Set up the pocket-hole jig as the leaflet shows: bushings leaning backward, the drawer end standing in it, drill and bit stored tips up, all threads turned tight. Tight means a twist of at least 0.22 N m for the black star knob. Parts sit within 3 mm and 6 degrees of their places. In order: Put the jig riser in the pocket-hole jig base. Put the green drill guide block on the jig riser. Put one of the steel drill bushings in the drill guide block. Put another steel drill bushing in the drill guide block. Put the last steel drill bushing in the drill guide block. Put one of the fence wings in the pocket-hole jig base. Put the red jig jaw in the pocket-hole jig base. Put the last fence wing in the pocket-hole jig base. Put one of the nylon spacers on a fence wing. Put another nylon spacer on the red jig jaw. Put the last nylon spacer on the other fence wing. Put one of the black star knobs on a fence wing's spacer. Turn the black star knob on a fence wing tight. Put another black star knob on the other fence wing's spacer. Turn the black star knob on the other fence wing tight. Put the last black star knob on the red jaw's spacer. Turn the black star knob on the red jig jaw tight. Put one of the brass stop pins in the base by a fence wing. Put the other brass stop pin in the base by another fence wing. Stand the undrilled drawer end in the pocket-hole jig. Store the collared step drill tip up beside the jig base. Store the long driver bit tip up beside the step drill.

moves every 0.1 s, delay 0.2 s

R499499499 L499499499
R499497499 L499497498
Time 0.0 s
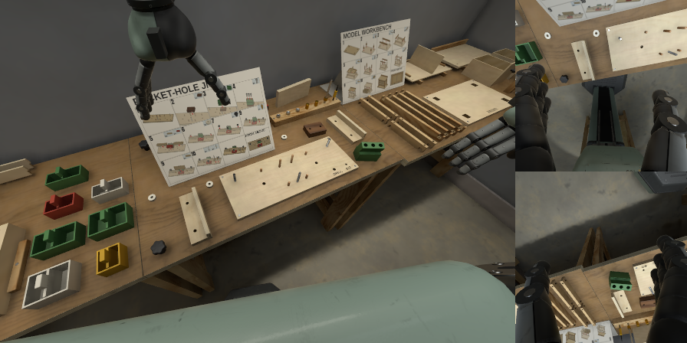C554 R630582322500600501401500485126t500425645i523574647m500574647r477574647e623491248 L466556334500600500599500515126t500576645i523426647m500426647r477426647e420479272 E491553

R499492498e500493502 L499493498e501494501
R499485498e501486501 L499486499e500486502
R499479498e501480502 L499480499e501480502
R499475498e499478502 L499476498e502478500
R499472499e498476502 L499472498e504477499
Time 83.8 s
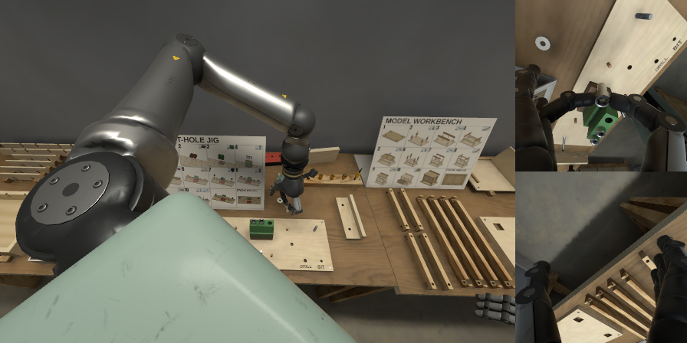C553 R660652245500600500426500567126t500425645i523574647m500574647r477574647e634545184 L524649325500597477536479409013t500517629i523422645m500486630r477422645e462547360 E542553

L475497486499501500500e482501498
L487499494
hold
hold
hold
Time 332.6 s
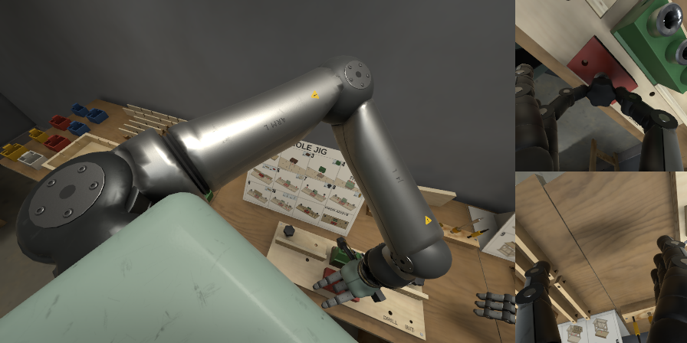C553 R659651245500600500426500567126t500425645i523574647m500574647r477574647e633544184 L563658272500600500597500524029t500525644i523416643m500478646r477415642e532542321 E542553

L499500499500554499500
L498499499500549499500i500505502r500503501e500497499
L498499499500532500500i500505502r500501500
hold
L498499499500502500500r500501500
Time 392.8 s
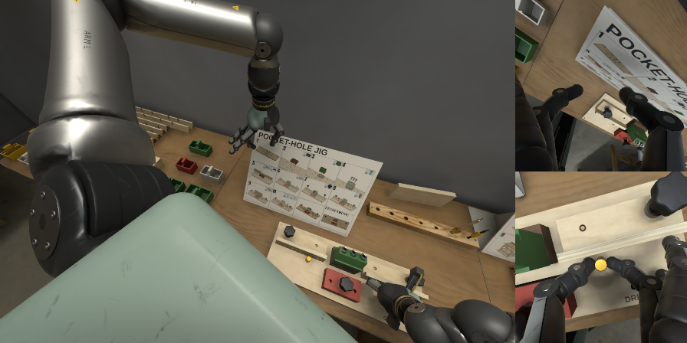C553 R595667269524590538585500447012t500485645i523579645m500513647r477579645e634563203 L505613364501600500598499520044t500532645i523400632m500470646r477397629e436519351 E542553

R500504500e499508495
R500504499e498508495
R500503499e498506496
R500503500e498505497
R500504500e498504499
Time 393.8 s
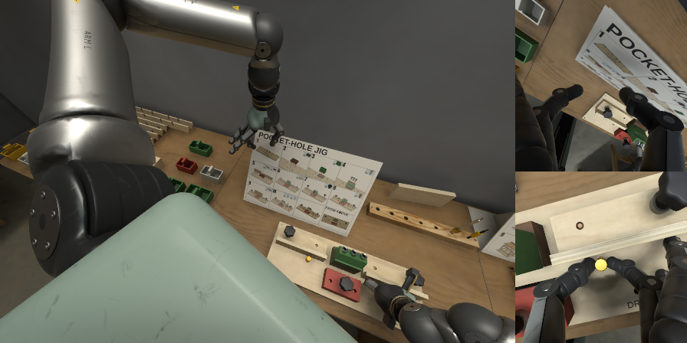C553 R595671269524589538585500447011t500485645i523580645m500514647r477579645e633568201 L505613364501600500598499520044t500532645i523400632m500470646r477397629e436519351 E542553

hold
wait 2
Rt500504498m500493497r500499500
Rt500501500m500498500r500499500
Rt500499500i500500501m500501500r500501500
Ri500501500r500501500
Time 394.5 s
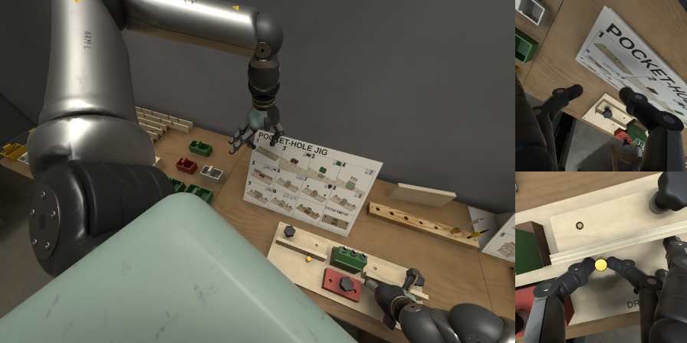C553 R595671269524590538585500447012t500485645i523580645m500514647r477578645e633568201 L505613364501600500598499520044t500532645i523400632m500470646r477397629e436519351 E542553

Rt500499500i500499500m500501500
Rt500498500i500501499
Rt500496500m500503500
Rt500495500i500499500
Rt500495500
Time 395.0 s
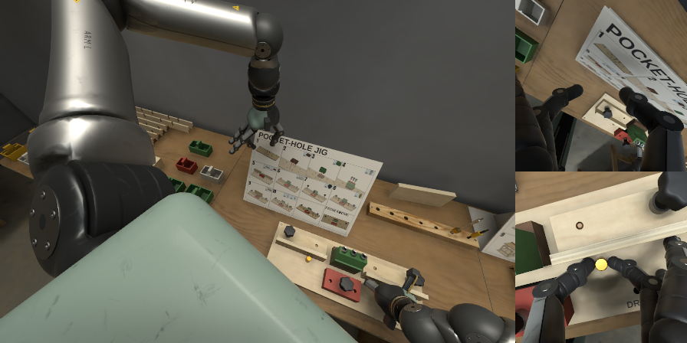C553 R595671269524590538585500447015t500483645i523580645m500516647r477579645e633568201 L505613364501600500598499520044t500532645i523400632m500470646r477397629e436519351 E542553

R499499500
Rt500496500
hold
hold
Rt500498501
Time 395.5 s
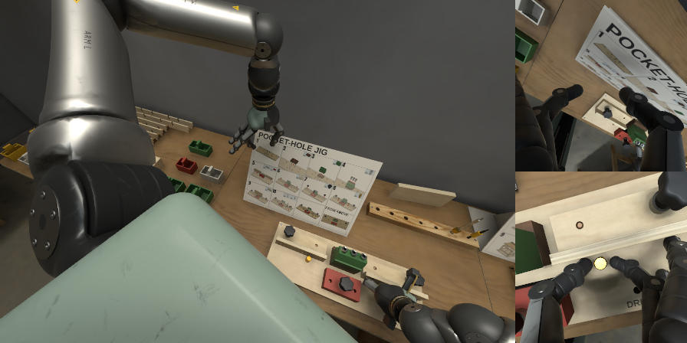C553 R595671269524590538585500447022t500479644i523580644m500518647r477579645e633568201 L505613364501600500598499520044t500532645i523400632m500470646r477397629e436519351 E542553

R500496500
R499485499i500499501
R499472498t500499501
R499460497t500500501
R499456496t500502500i500502499r500501499
R499462496i500512493r500512493
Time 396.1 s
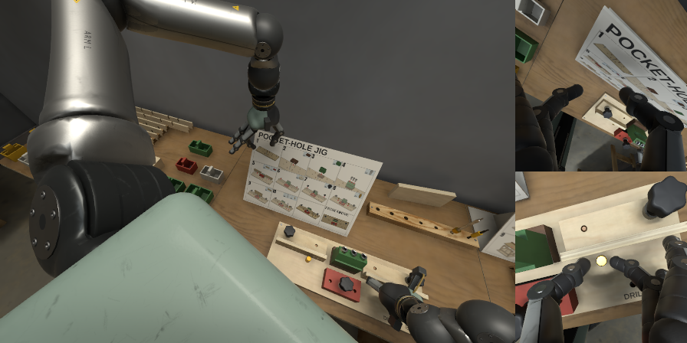C553 R595663269524589538585500447023t500477645i523579645m500518647r477579645e633564200 L505613364501600500598499520044t500532645i523400632m500470646r477397629e436519351 E542553

R499472497i500514492r500517489
R499485498i500514492r500517489
R500495498499500499500i500512491r500513491
R500499499i500508493r500508494
Ri500507493r500505496
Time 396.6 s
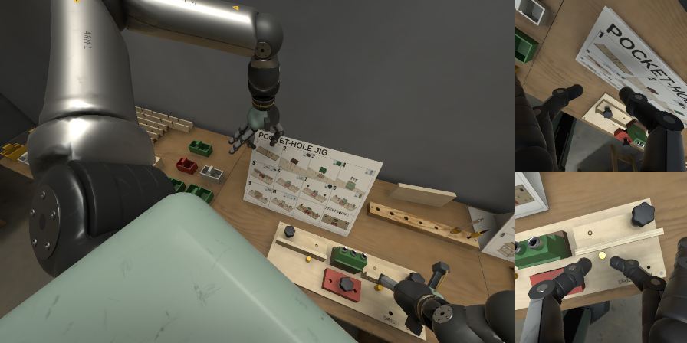C553 R594648268524590538585500447022t500479645i523594637m500518647r477595635e635554202 L505613364501600500598499520044t500532645i523400632m500470646r477397629e436519351 E542553

Ri500508493r500503497
Rt500499500i500503497m500501500r500502498
Rt500490504i500498502m500511503r500496504
Rt500472505i500489507m500529504r500486510
Rt500456503i500483510m500543503r500477515
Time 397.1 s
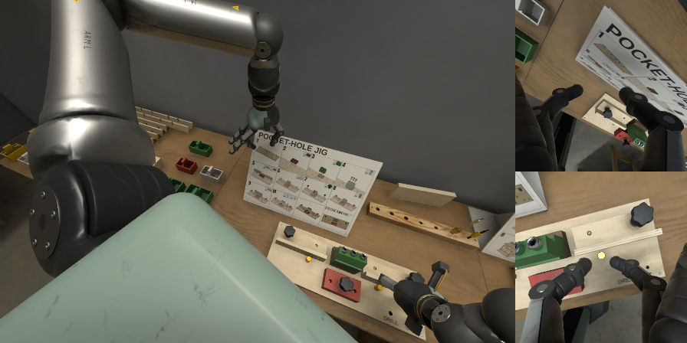C553 R594648268524590537585499447022t500479645i523598634m500519647r477602630e634554203 L505613364501600500598499520044t500532645i523400632m500470646r477397629e436519351 E542553

Rt500452497i500485509m500543498r500476514
Rt500466495i500486507m500531495
Rm500517495r500491504
Rt500491496i500494502
Rt500496498
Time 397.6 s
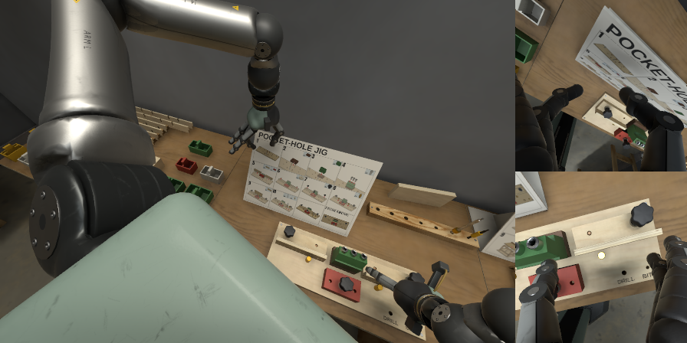C553 R594648268524590537585499447121t500430647i523578645m500569649r477576646e634554203 L505613364501600500598499520044t500532645i523400632m500470646r477397629e436519351 E542553

R500498499501501500500t500500499i500496500m500499500r500497500
R501493499501503501500t500504500i500494500m500495500r500494500
R503489499500504502500t500508500i500491500m500491500r500491500
R507491499500505503500t500510500i500490500m500489500r500490500
R509494500501506503500t500510499i500489499m500490499r500490499
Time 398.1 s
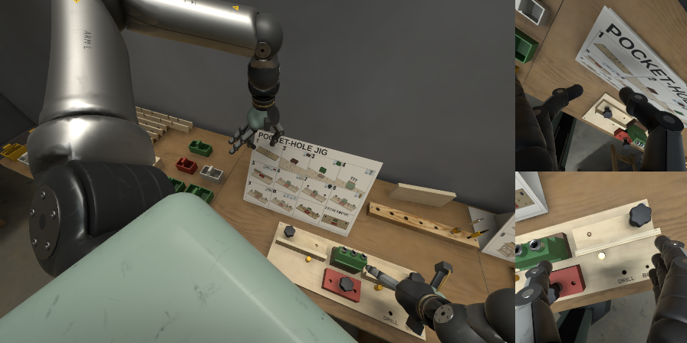C553 R595646268524589537583501444124t500428646i523570647m500570647r477569647e634553203 L505613364501600500598499520044t500532645i523400632m500470646r477397629e436519351 E542553

R511496500501507503500t500508499i500489499m500490499r500490499
R511496500500507503500t500506499i500489499m500490499r500490499
R511496499500506503500t500506500i500489500m500489500r500489500
R511496500501506503500t500506499i500489500m500489500r500489500
R512496500501507503500t500508500i500488501m500488501r500488501
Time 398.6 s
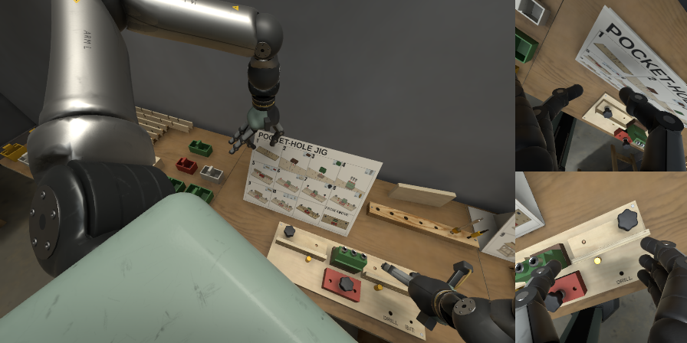C553 R600643268523591535576506435096t500440645i523553646m500554646r477554646e635550198 L505613364501600500598499520044t500532645i523400632m500470646r477397629e436519351 E542553

R511497499500507503500t500509500i500488500m500488500r500488500
R511496500500506503500t500509500i500488500m500488500r500488500e500493494
R511496500501506503500t500510500i500488500m500488500r500488500e501494493
R511497500501507502500t500510500i500488500m500488500r500488500e500498494
R511496499500507502500t500510500i500488500m500488500r500488500
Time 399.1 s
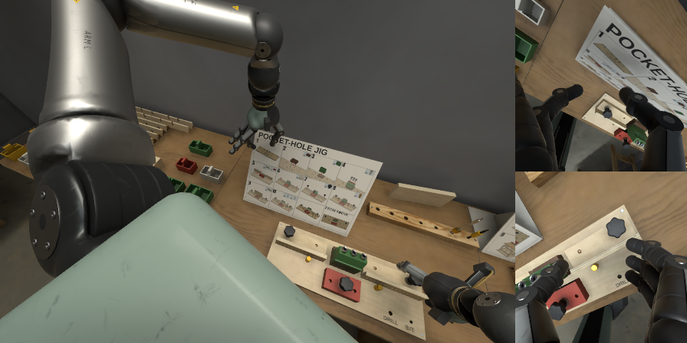C553 R607641269522592533567511426069t500450645i523536646m500537647r477537647e635548192 L505613364501600500598499520044t500532645i523400632m500470646r477397629e436519351 E542553

R511496500500506503500t500510500i500495500m500495500r500495500
R511497500500506503500t500511500i500495500m500495500r500495500
R511496500501507503500t500512500m500497500r500497500
R511496500501507502500t500512500
R511496499500506502500t500502500
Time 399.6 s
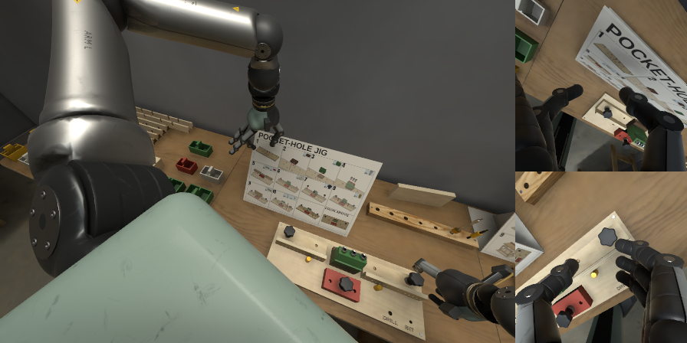C553 R613640269521593531556514419044t500464645i523525646m500525647r477525647e635548188 L505614364501600500598499520044t500532645i523400632m500470646r477397629e436519351 E542553

R511496500500507503500t500501500
R511497500501507503500t500502500
R511496500501506502500t500502500
R511496500500507502500t500505499i500498500m500498500r500498500
R511496500500507502500t500502500i500500501m500499500r500499500
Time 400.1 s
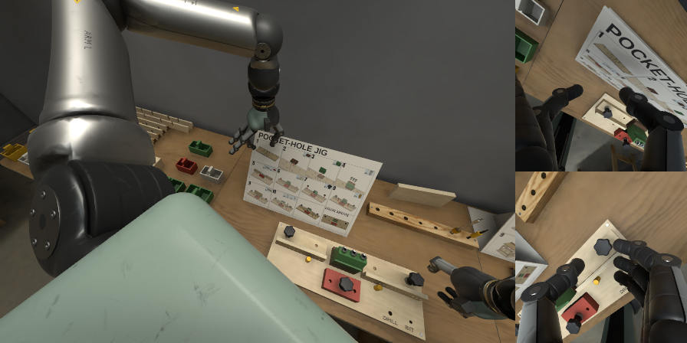C553 R619639269520593529544518412035t500471645i523523646m500523647r477523647e634547185 L505614364501600500598499520044t500532645i523400632m500470646r477397629e436519351 E542553

R511496500500506502500i500499500
R511496500500507503500t500502500i500501500m500501500r500501500
R511497500500507503500
R511497500501507502500t500502500
R511497500501507502500
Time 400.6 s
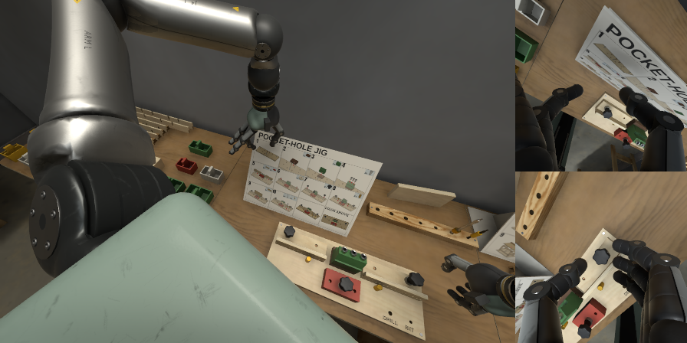C553 R626637269519594527531520407031t500474645i523523647m500522647r477523647e634546184 L505614364501600500598499520044t500532645i523400632m500470646r477397629e436519351 E542553

R510498499500506502500
R507504499500506502500
R504508499500505501500
hold
R500500500
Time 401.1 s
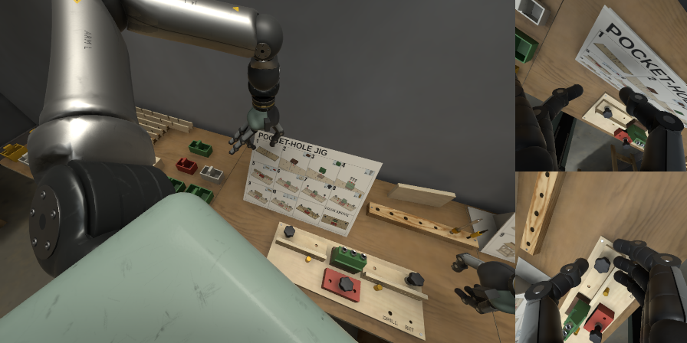C553 R631638270519595525519522404031t500475645i523523647m500523647r477523647e634546183 L505614364501600500598499520044t500532645i523400632m500470646r477397629e436519351 E542553

hold
hold
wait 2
B499497503
B498490511
B496482521
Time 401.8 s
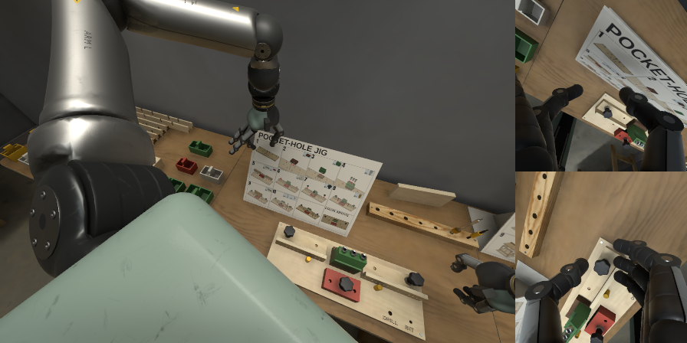C553 R631638270519595525518521404031t500475645i523523647m500523647r477523647e634547184 L505614364501600500598499520044t500532645i523400632m500470646r477397629e436519351 E542553

B494473531
B493465539
B492456548
B491450555
B490445562
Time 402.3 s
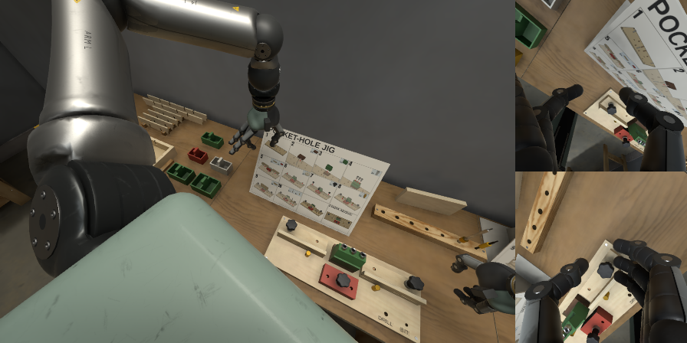C553 R632638269519595525518521404031t500475645i523523647m500523647r477523647e633547182 L505614364501600500598499520044t500532645i523400632m500470646r477397629e438519353 E542553

R500500499 B490441568
B490437571
B489433575
B489432576
B489432576
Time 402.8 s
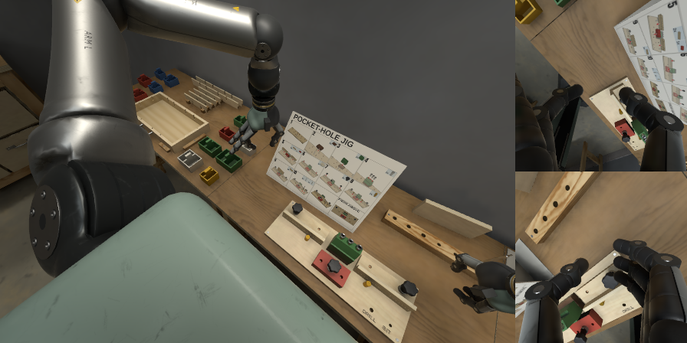C553 R632638270519595525518521404031t500475645i523523647m500523647r477523647e632547182 L505614364501600500598499520044t500532645i523400632m500470646r477397629e438519355 E542553

B489433576
B490436573
B490439568
B490442565
B491447560
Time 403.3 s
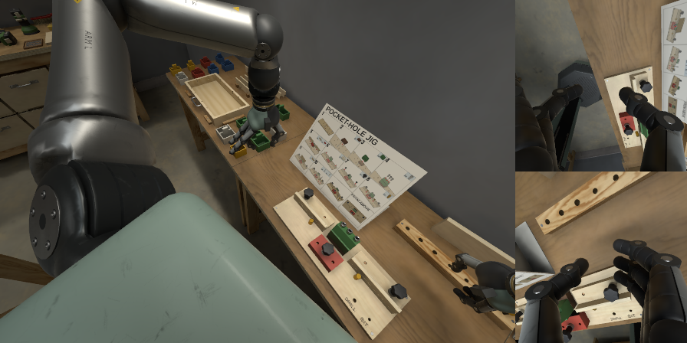C553 R632638270519595525518522404031t500475645i523523647m500523647r477523647e631547184 L505613365501600501598499520044t500532645i523400632m500470646r477397629e437519356 E542553

B492454553
B493461544
B494469535
B495478525
R498499502500500500500 B497486517
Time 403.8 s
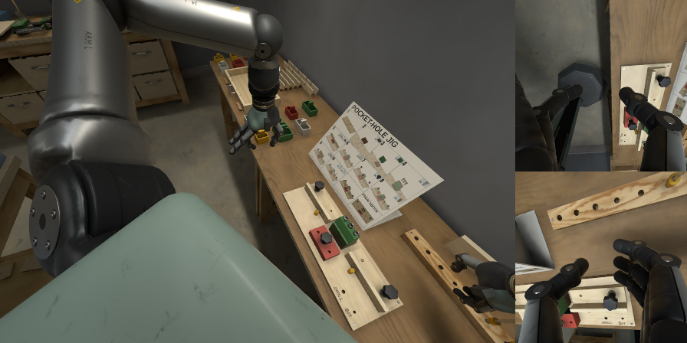C553 R631639270519595525518522404031t500475645i523523647m500523647r477523647e632547185 L505613365500600501598499520044t500532645i523400632m500470646r477397629e436519354 E542553

B499494507
hold
hold
hold
R499499498
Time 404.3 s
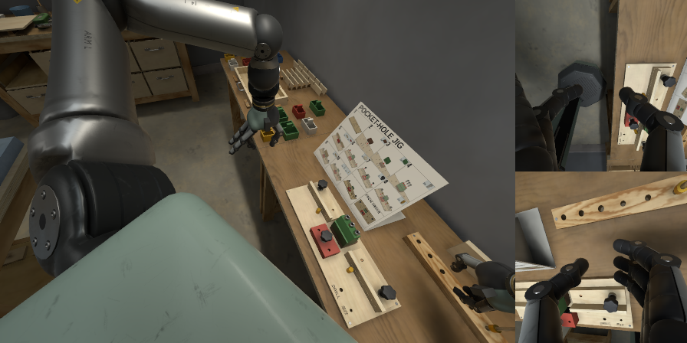C553 R632638270519595525518522404031t500475645i523523647m500523647r477523647e634547184 L505614364501600500598499520044t500532645i523400632m500470646r477397629e436519351 E542553

hold
hold
hold
hold
R506495499500505502500
R514492498500511504500
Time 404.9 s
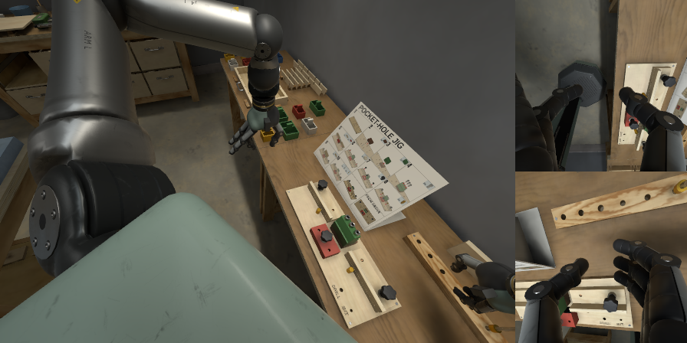C553 R631638270519595525518522404031t500475645i523523647m500523647r477523647e634547184 L505614364501600500598499520044t500532645i523400632m500470646r477397629e436519351 E542553

R522497498500515504500
R526504498500517505500
R528507498500517505500
R528507498501517504500
R527507497500517504500
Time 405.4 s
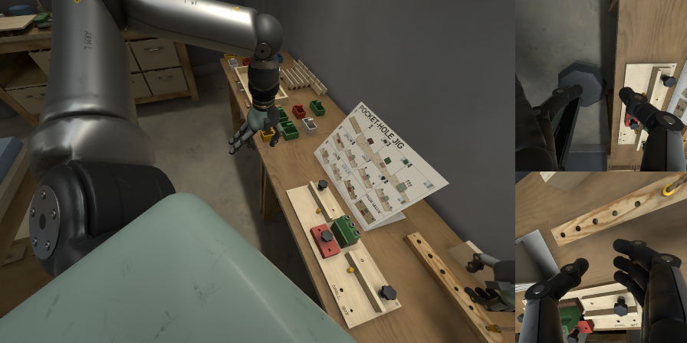C553 R640638269517596521496522403031t500475645i523523647m500523647r477523647e634547184 L505614364501600500598499520044t500532645i523400632m500470646r477397629e436519351 E542553

R527506497500517504500
R527506498500517504500
R527507498500517504500
R528507498500518504500
R528506498500518504500
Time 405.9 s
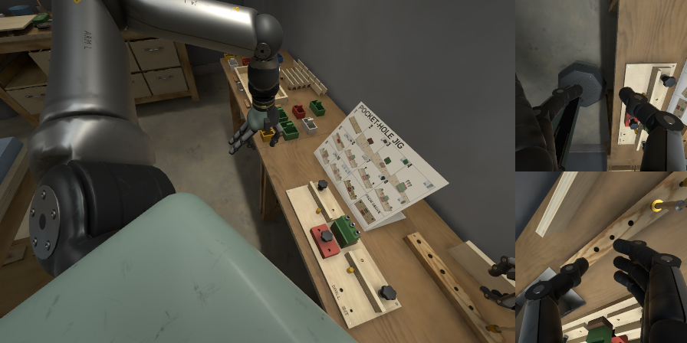C553 R656642268515598516464521409031t500475645i523523647m500523647r477523647e634549187 L505614364501600500598499520044t500532645i523400632m500470646r477397629e436519351 E542553

R528506497499518503500
R527506498499517502500
R527507498499517503500
R527507497499518503500
R528506498499518502500
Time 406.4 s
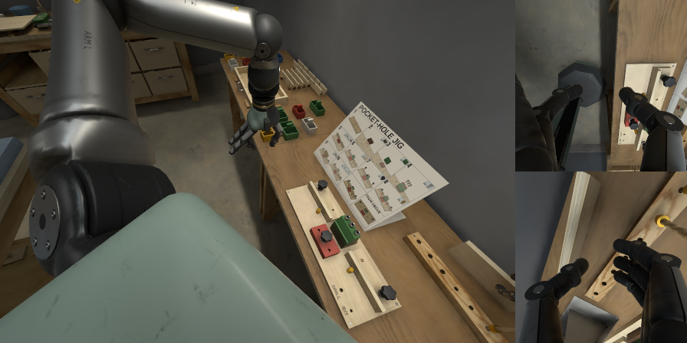C553 R671646267512599511434516427031t500475645i523523647m500523647r477523647e635552195 L505614364501600500598499520044t500532645i523400632m500470646r477397629e435519351 E542553

R526507498499517502500
R521511498499516501500
R515513498499513501500
R507509498500507500500
hold
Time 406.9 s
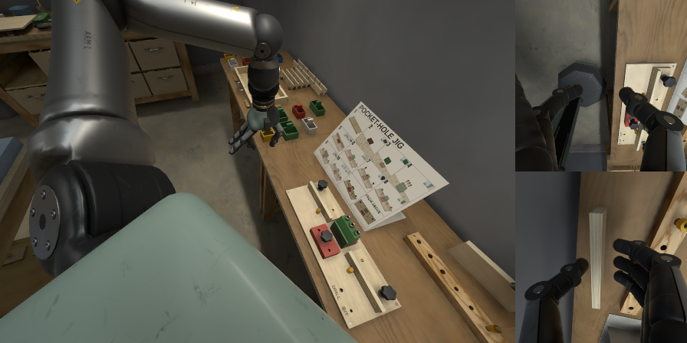C553 R686652265509599505412511454031t500475645i523523647m500523647r477523647e633557211 L505614364501600500598499520044t500532645i523400632m500470646r477397629e435519351 E542553

R499499499500501499500
hold
hold
hold
R499499499
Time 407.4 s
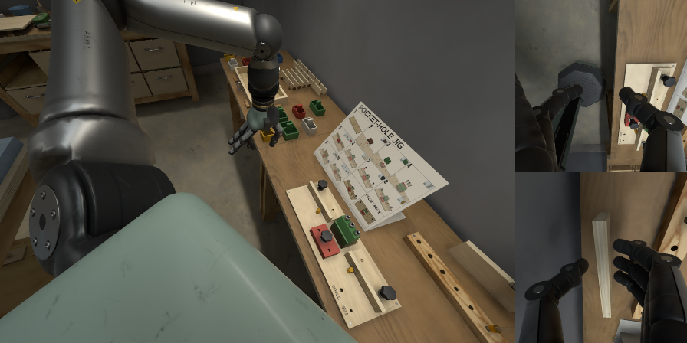C553 R688653265510599504410511458031t500475645i523523647m500523647r477523647e633558212 L505614364501600500598499520044t500532645i523400632m500470646r477397629e435519351 E542553

R500503498
R501510496500500501500
R500516496
R500518498
R499513499
